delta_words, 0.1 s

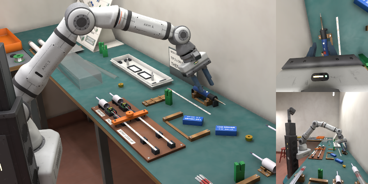R 205 694 1450, 42 90 -13, -85 34 -40, 38. Base. Camera 761, -4 43 90, 100 8 0

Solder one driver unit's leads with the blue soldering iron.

R right 2 down 22 near 1 tipnear 3 ccw 4 tipleft 1 B500500500
